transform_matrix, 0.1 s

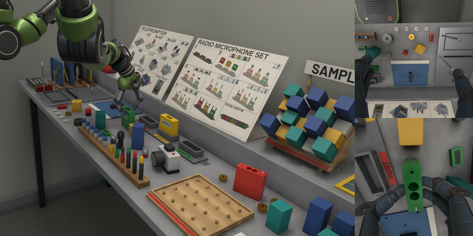R 459 167 76, -3 0 -100, -99 12 3, 20, tips 0 -19 144, 12 18 146, -12 18 146. L 330 402 272, 0 0 -100, 11 99 0, 126, tips 0 75 145, 12 -74 147, -12 -74 147. Base. Camera -111 -848 501, 59 73 -36, 79 -60 8
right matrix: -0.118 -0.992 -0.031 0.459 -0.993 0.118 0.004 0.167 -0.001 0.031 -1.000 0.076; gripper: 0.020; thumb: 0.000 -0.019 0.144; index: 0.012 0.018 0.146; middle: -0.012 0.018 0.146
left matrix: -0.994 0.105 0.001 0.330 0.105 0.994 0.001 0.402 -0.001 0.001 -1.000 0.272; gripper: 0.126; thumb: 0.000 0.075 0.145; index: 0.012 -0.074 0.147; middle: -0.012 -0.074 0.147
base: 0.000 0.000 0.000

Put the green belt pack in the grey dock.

right matrix: -0.118 -0.993 -0.031 0.459 -0.993 0.118 0.004 0.167 -0.001 0.031 -1.000 0.105; gripper: 0.005; thumb: 0.000 -0.001 0.136; index: 0.012 0.004 0.141; middle: -0.012 0.004 0.141
left matrix: -0.994 0.105 0.002 0.330 0.105 0.994 0.002 0.402 -0.002 0.003 -1.000 0.272
